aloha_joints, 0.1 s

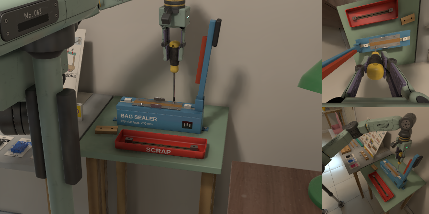R joints -26 107 77 76 75 104 129, 779 -150 245, 1 -3 -100, 6 100 -3, 30. Torso joints 612. Base. Camera -449 -498 642, 87 27 -41, 31 -95 3
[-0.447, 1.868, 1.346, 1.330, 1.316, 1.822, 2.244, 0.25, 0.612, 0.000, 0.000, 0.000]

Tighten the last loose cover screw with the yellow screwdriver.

[-0.447, 1.907, 1.387, 1.321, 1.274, 1.792, 1.860, 0.01, 0.612, 0.000, 0.000, 0.000]
